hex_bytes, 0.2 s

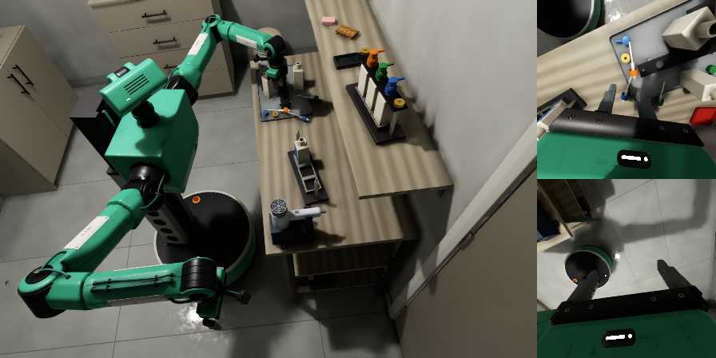R -222 919 235, 0 100 0, -11 0 -99, 110. L -60 1055 1224, 0 100 0, 44 0 90, 38. Base. Camera 1250, -8 82 56, 99 10 0

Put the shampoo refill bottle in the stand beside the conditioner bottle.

8007FC7FE8008008000009AF9E880880A8036B6A86800800800
